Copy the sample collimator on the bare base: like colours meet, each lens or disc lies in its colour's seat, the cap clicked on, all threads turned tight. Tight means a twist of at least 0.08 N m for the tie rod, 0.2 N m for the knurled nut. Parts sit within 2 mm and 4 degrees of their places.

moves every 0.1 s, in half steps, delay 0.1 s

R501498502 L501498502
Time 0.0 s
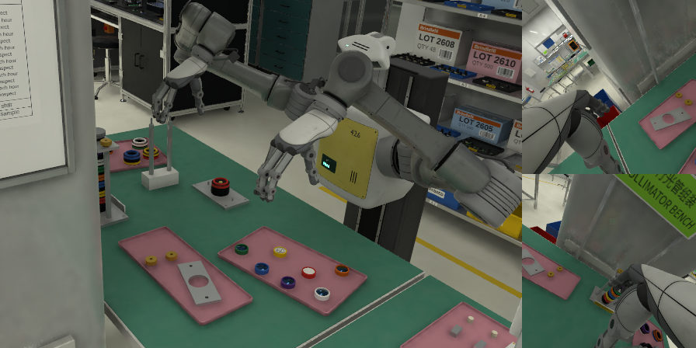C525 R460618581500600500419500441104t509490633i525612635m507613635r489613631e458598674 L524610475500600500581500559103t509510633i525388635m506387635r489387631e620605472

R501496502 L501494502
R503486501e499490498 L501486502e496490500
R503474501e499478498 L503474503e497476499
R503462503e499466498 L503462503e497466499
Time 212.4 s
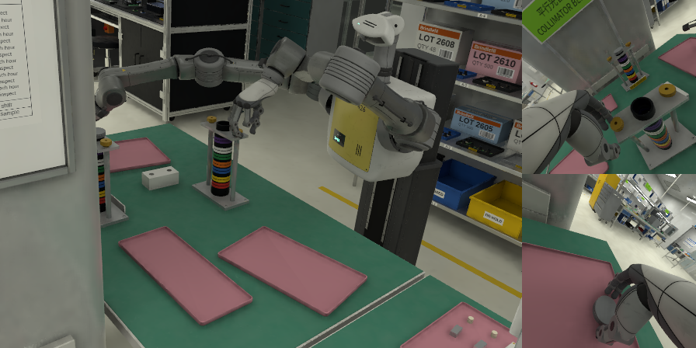C525 R369683656500600500400500507059t513514634i526588635m507589635r489543572e469615695 L501630595499600500575501566036t515474634i525417636m507425635r489456571e554569530

L466500461m501506499
L520498427m500502500
L561498441
L575498483t502491499
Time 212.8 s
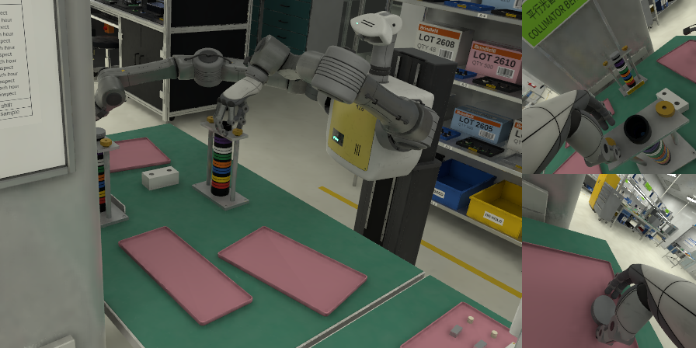C525 R368684657500600500400500507059t513514634i526588635m507589635r489543572e469614695 L494630592500600500576500565041t513482635i525425635m507425635r489456571e554570529

L542500538
L483500575
L443500560m500499500
L434500512
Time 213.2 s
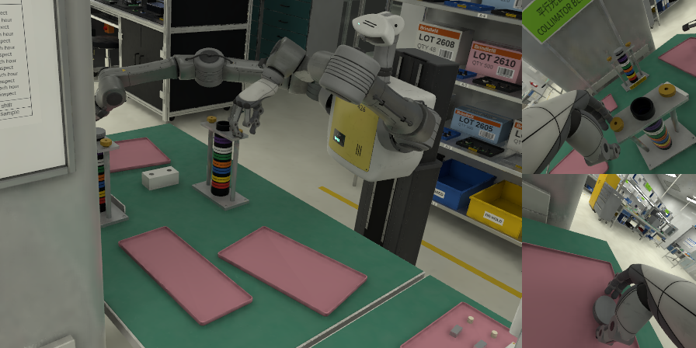C525 R369683656500600500400500507059t513514634i526588635m507589635r489543572e469615695 L501630595499600500575501566036t515474634i525417636m507425635r489456571e554569530

L466498461m501505499
L520498427e545508443
L545498449
L529498498
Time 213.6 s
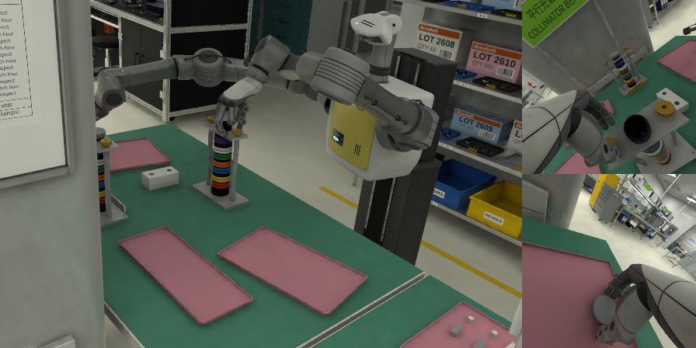C525 R368684657500600500400500507059t513514634i526588635m507588635r489543572e469614695 L494630592500600500576500565041t513482635i525425635m507425635r489456571e554571529

L506500534t501494500
L499500530t500499500
hold
hold
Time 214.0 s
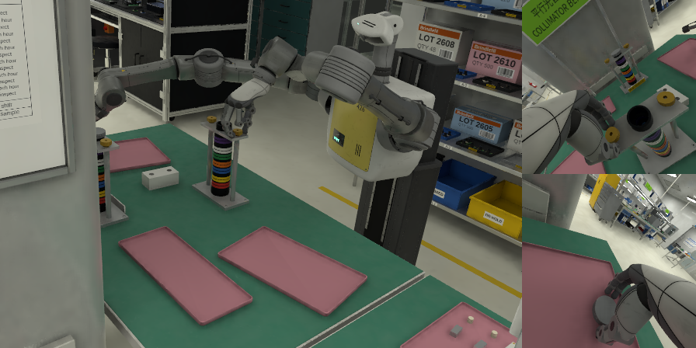C525 R368684656500600500400500507059t513514634i526588635m507588635r489543572e469615694 L497631594500600500576500565031t515473634i525425635m507425635r489456571e554569530

hold
hold
hold
L533496490
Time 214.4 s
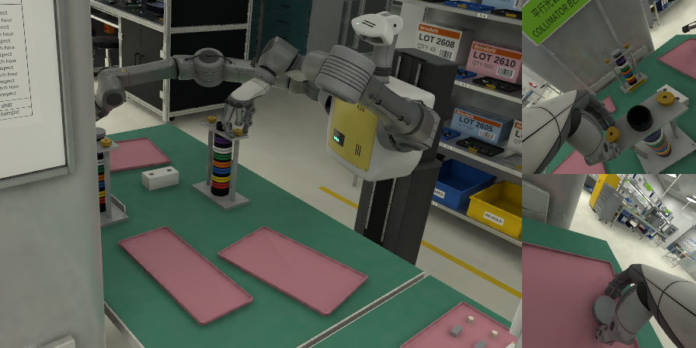C525 R368684656500600500400500507059t513514634i526588635m507589635r489543572e469615695 L497630594500600500576500565032t515474634i525425635m507425635r489456571e554569530

L553496489
L518496521
L463498554
L432500536
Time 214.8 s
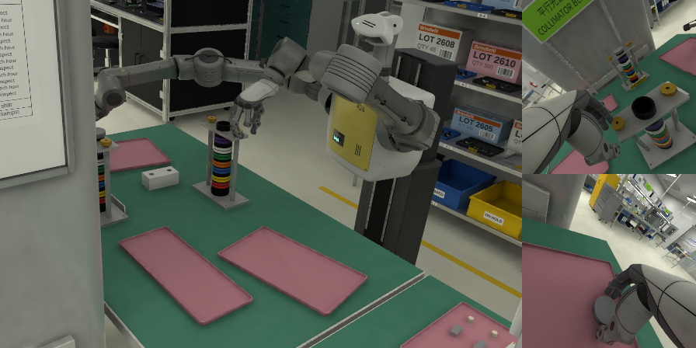C525 R369683656500600500400500507059t513514634i526588635m507588635r489543572e469615695 L503630593499600500575501566035t515474634i525419636m507425635r489456571e556568529

L439500491i500508499m500503499
L492500443i500501500m500503499
L544498428e553504437
L573500460
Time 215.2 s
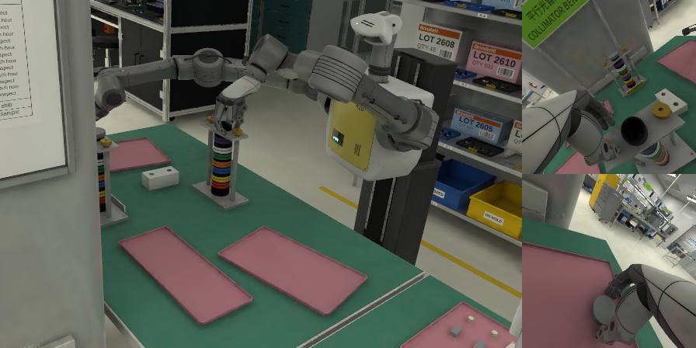C525 R368684657500600500400500507058t513514634i526588635m507588635r489543572e469614695 L492630594500600500576500565035t514477634i525426635m507425635r489456571e552571530

L566500510t501491499i500499500
L513498559t500498500
L458498576m500499500
L433500538
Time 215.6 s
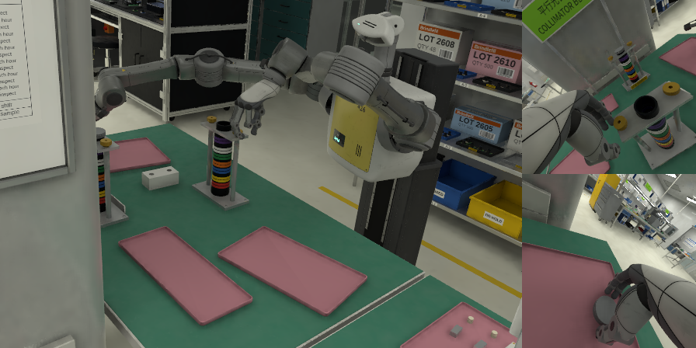C525 R369683656500600500400500507059t513514634i526588635m507589635r489543572e469615695 L503630593499600500575501566033t515473634i525421636m507425635r489456571e556568528

L442500487i501506499m501504499
L492498443i500501500
L542498431m500501500
L573500460e544492458
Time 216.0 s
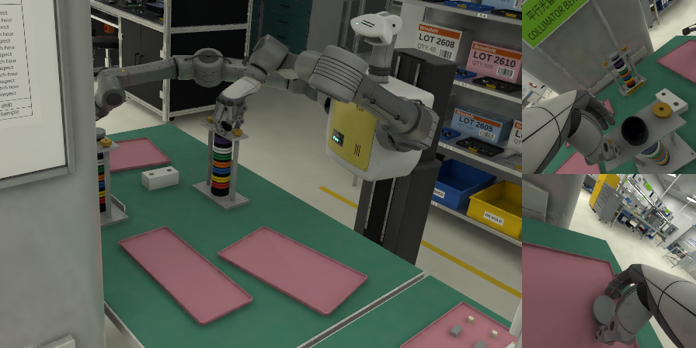C525 R368684656500600500400500507059t513514634i526588635m507588635r489543572e469615695 L492630594500600500576500565036t514477635i526425635m507425635r489456571e553571530

L567500507t502491499e516482496
L515498556t500497499
L458498576t500499500
L432500540t500501500
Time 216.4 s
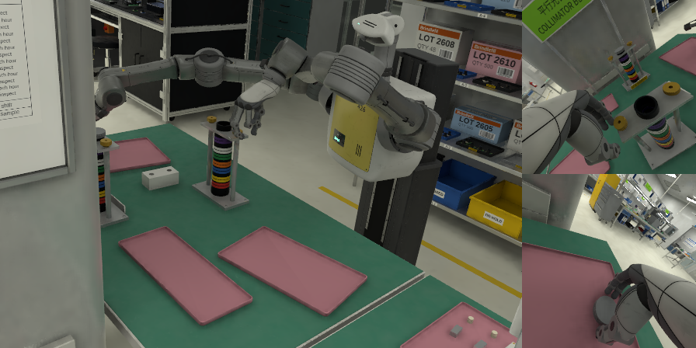C525 R369683655500600500400500507059t513514634i526588635m507589635r489543572e469615695 L503630593499600500575501566033t515473634i525422636m507425635r489456571e556568528

L442500487i501506499
L494498443i500501500
L540498430
L544500469
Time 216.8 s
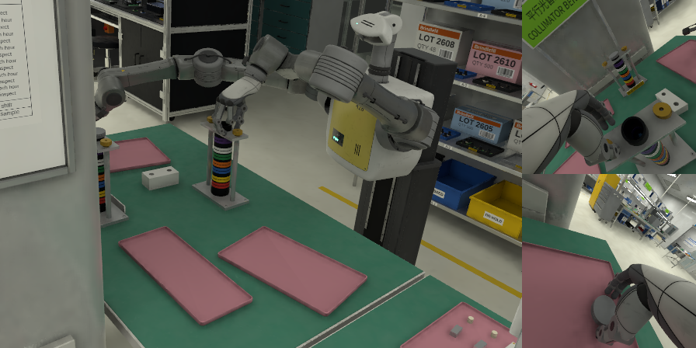C525 R368684656500600500400500507059t513514634i526588635m507588635r489543572e469614695 L492630594500600500576500565036t514477634i526425635m507425635r489456571e553570530

L518500519t502491499
L501500538
Lt500499500
hold
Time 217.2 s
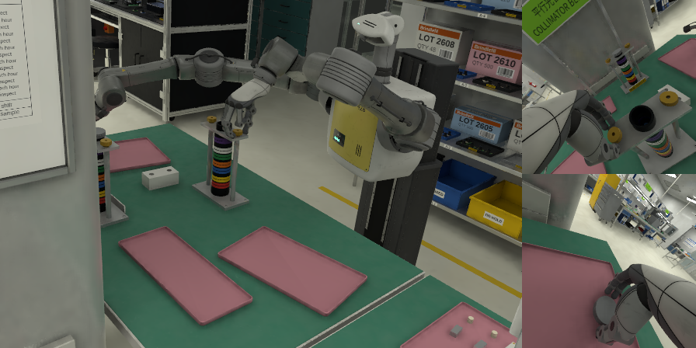C525 R368684656500600500400500507059t513514634i526588635m507589635r489543572e469615694 L497631593500600500576500565032t515473634i525425636m507425635r489456571e554570529

L505498496
hold
hold
L533498490e517494487
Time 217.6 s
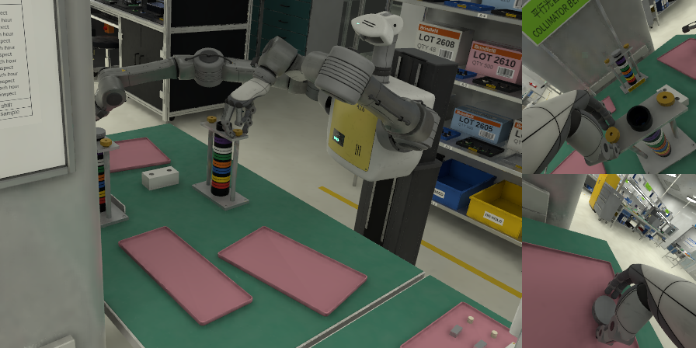C525 R368683656500600500400500507059t513514634i526588635m507589635r489543572e469615695 L497630594500600500576500565032t515474634i525425636m507425635r489456571e554570529

L553498489e527488481
L518496521
L463498554
L433500533i500508499
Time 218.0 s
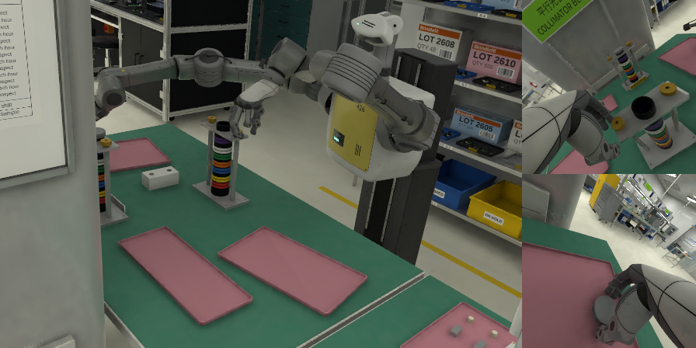C525 R369683656500600500400500507059t513514634i526588635m507588635r489543572e469615695 L503630593499600500576501566036t515474634i525418636m507425635r489456571e556568529

L440500488i500508498
L490498444i500502499
L542498429i500499500
L574500458
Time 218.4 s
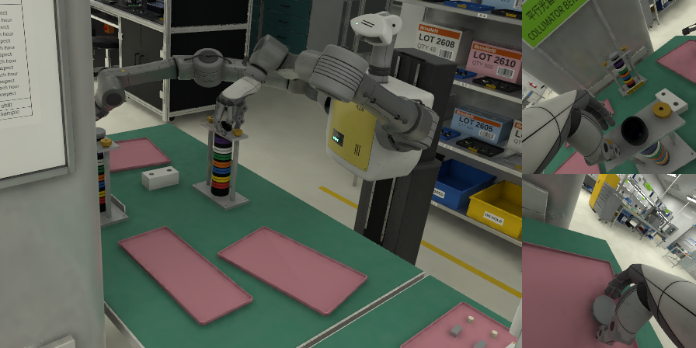C525 R368684657500600500400500507058t513514634i526588635m507588635r489543572e469615695 L492630594500600500576500565034t514477634i525427635m507425635r489456571e553570530

L569500506t502491499e516484496
L513498559t500498500e468484546
L457498578e440496569
L432500540e455512540
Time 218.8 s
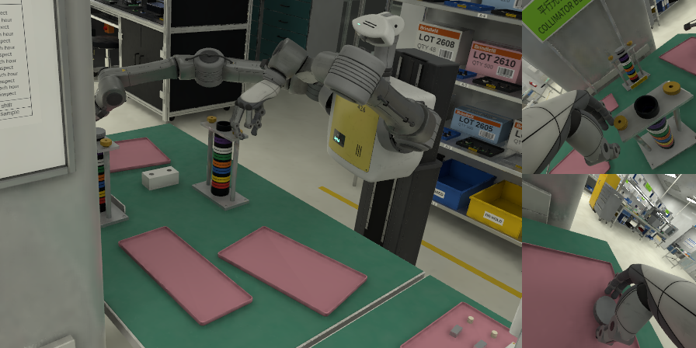C525 R369683655500600500400500507059t513514634i526588635m507588635r489543572e469615694 L503630593499600500575501566033t515473634i524422636m507425635r489456571e556568528

L440498488i501507499
L491498441i500501500
L544498428
L573500460
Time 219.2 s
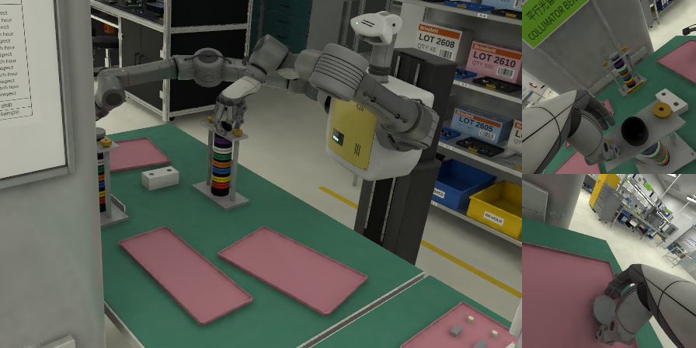C525 R368684657500600500400500507058t513514634i526588635m507588635r489543572e469614695 L492630594500600500576500565037t514478635i526425635m507425635r489456571e553570531

L567500507t502491499
L513500559t500497499
L458498576t500499500
L432498540t500501500e458508543
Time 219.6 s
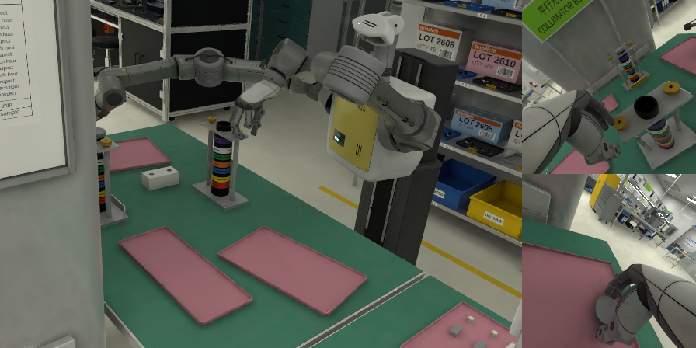C525 R369683655500600500400500507059t513514634i526588635m507589635r489543572e469615694 L503630593499600500575501566033t515473634i524423636m507425635r489456571e556568528

L442500487i501506499
L494498443
L544498428
L574500458
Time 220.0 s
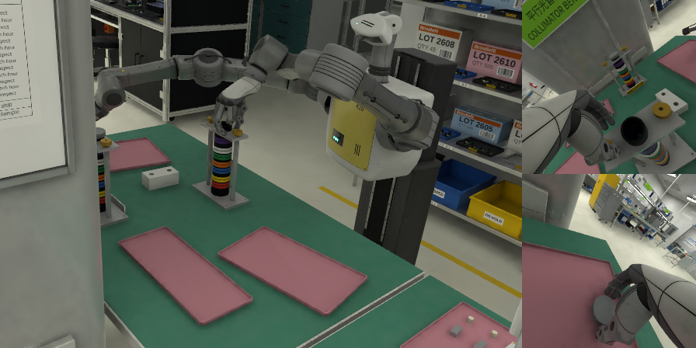C525 R368684657500600500400500507059t513514634i526588635m507588635r489543572e469614695 L492630594500600500576500565036t514477634i526425635m507425635r489456571e553570531

L567498507t502491499i500499500
L515498558t500497500
L458498576t500499500
L433500538i500504500e458508541
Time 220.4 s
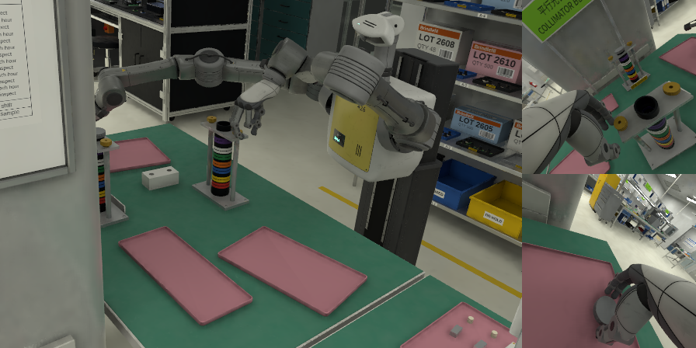C525 R369683655500600500400500507059t513514634i526588635m507589635r489543572e469615695 L503630593499600500575501566034t515473634i525421636m507425635r489456571e556568528

L442498487i500506499e489514500
L494498443i500502500e526514456
L538498430
L544500469i500499500
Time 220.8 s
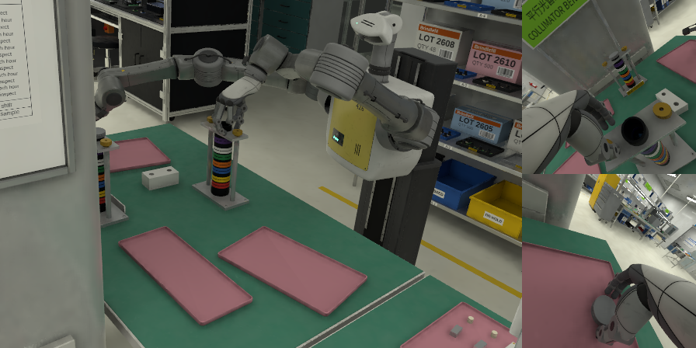C525 R368684656500600500400500507059t513514634i526588635m507588635r489543572e469614695 L492630594500600500576500565035t514476634i526425635m507425635r489456571e553569531

L521500516500494500500t502490499
L503502535499460498500t501497500e466464570
L498502524499420498500e476428603
L501500508500400500500t500501500e490408623
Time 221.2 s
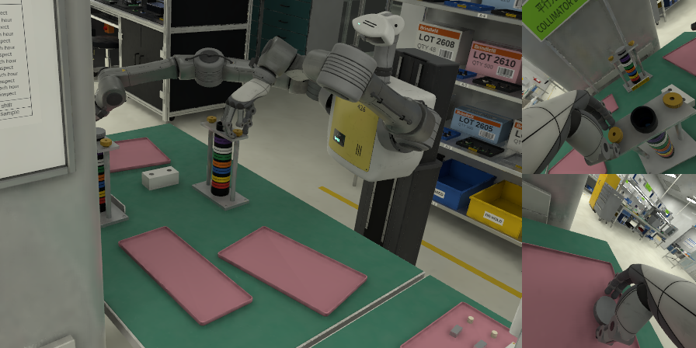C525 R368684655500600500400500507059t513514634i526588635m507589635r489543572e469615694 L497631593500600500568500574032t515473634i526425635m507425635r489456571e553566533

L506498498498396501500e501408634
L504498494498394501500e504422642
L503498497498400501500e506440641
L502498499500438500500e503468595
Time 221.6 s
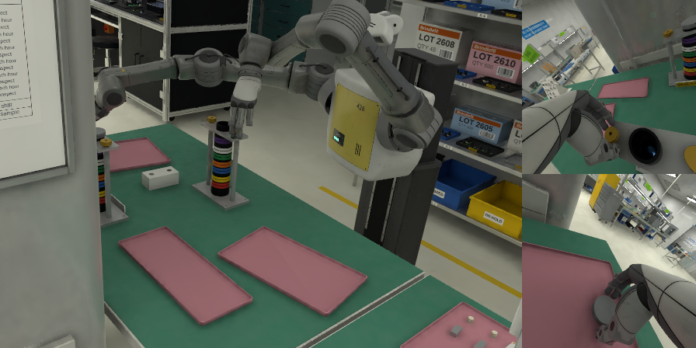C525 R368683656500600500400500507059t513514634i526588635m507589635r489543572e469615695 L497631594500600500500500600033t515474634i526425635m507425635r489456571e554548559

L502496499500476500500
hold
hold
L504500500
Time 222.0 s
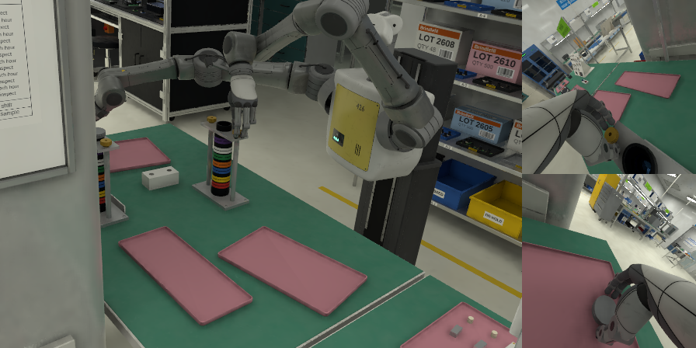C525 R368684656500600500400500507059t513514634i526588635m507589635r489543572e469615694 L497631594500600500472500596033t515474634i526425635m507425635r489456571e555543571

hold
L503498501t500497500i500502500m500503500
Lt501495500i500506500m500505500
Li500509500
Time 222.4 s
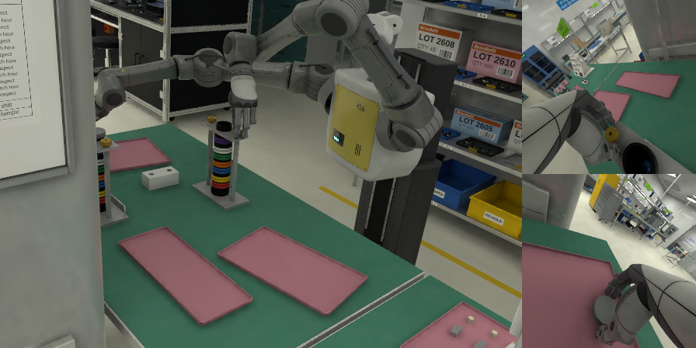C525 R368684656500600500400500507059t513514634i526588635m507589635r489543572e469615695 L497631594500600500473500596032t515473634i526425635m507426635r489456571e555543572

Lt501496500i500504500m500505500
Lt501496500i500504500m500505500
L504500499t500493498i499502499m500503499r500500499
L504500499500520500500t502481494i498508497m499508496r500500497
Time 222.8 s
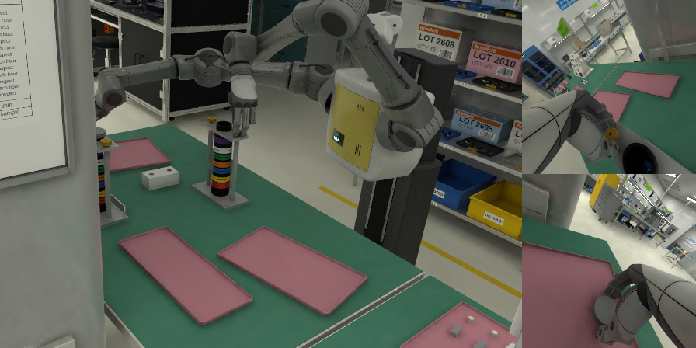C525 R368684656500600500400500507059t513514634i526588635m507589635r489543572e469615695 L497631594500600500473500596021t515469634i526432635m507431636r489456571e555543572

L503500497500558500500t503470488i498513495m499513493
L503498497501586502500t503471488r500500497
L505498496501594502500t503471488i498514495m500513494r500500497
L503498497501596502500t503471489r500500497
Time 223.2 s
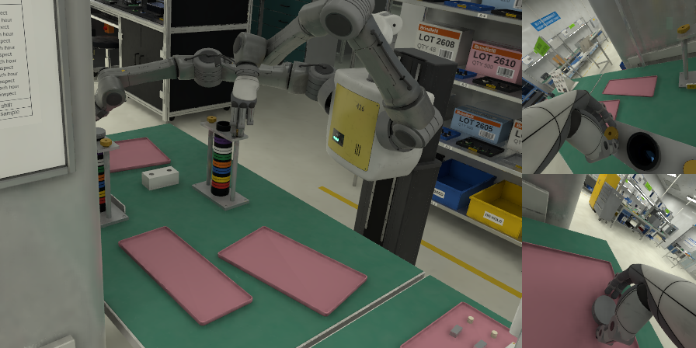C525 R368684656500600500400500507059t513514634i526588635m507589635r489543572e469615695 L497631594500600500507500600017t516467633i525433634m506433634r489456568e558542565

L503498497500596500500t502471489r500500497e534510413
L503498497500598500500t502471489m500513495r500499497
L503498497501598502500t502471489r500499497
L503498497503598501500t502471489r500499497e539542394
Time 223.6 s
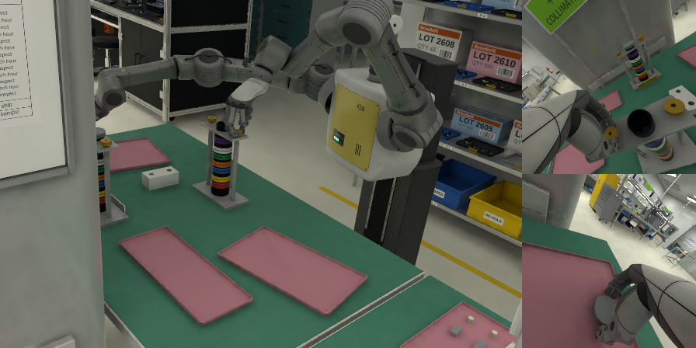C525 R368684656500600500400500507059t513514634i526588635m507589635r489543572e469615694 L497631594501600499569500573017t516467634i525433634m506433634r489456564e565543548

L503498497503596501500t502472489i498514496m500512495
L503498497502596499500t502473490i498513496r500499498
L501498497502598499500t501474490e536552418
L501498497501578502500t501475491m500512495r499499499
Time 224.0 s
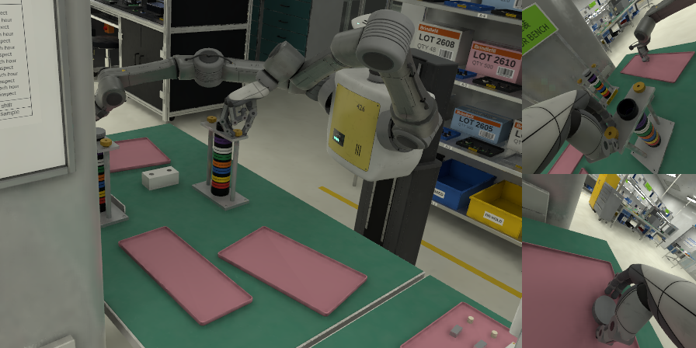C525 R368684656500600500400500507059t513514634i526588635m507589635r489543572e469615694 L497631594501600499599499512017t516466633i525433635m506433635r489455561e573552528

L501496497501540504500t501476491i499512496m500511495
L501496497503512501500t500476492r500499500
Lt500477492
Lt500477492m500510496
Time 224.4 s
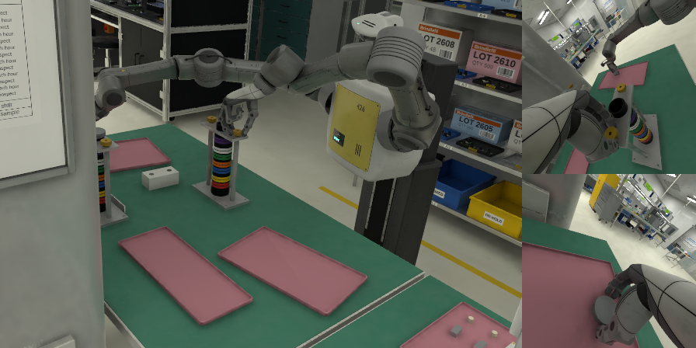C525 R368684656500600500400500507059t513514634i526588635m507589635r489543572e469615695 L497631594500600499597500478017t516467633i526433635m507433635r489454560e577556521

Lt500477492i498511496
L502498499t500478492
L502498499500510500500t500478492
L502498499500524500500t500477492
L501498497500526500500t500476491
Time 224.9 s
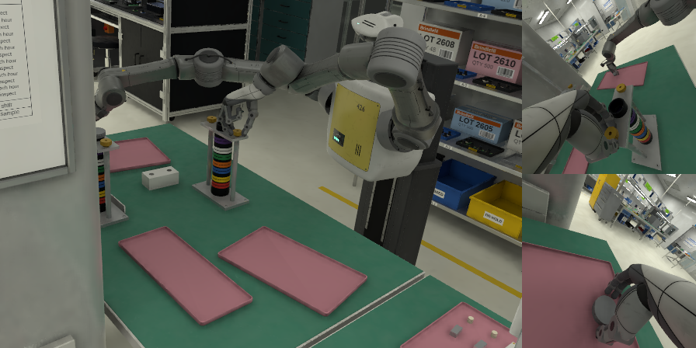C525 R368684656500600500400500507059t513514634i526588635m507589635r489543572e469615695 L497631594500600500597500475018t516467634i526433635m507433635r489453560e577557520

L502496499501516502500t500476491i498512496m500511495
Lt500476491
L502498499t500476491
Lt500476491
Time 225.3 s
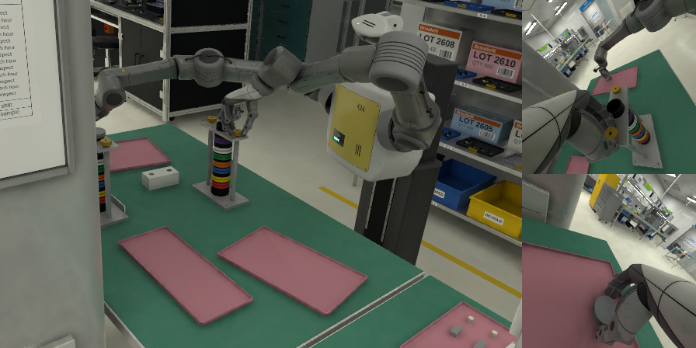C525 R368684656500600500400500507059t513514634i526588635m507589635r489543572e469615695 L497631594499600500593501464018t516467634i526433635m507433635r489453560e578558519

Lt500476491
Lt500476491
L502496499t500487496i499506498m500506498
Lt500499500i500501500m500501500
Lt500501500i500499500m500499500
hold
Lt500500499i500499500m500499500
L504500499i500499500m500499500
L504500499499478498500t499503500i500495500m500494500
